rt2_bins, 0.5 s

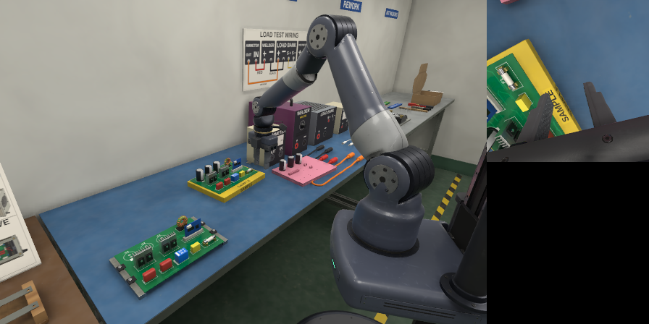R 417 -340 104, 1 0 -100, -81 58 -1, 41. Base. Camera 285 620 540, 19 -89 -41, -98 -21 1

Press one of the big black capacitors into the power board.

0 88 44 126 128 128 125 160 128 128 128
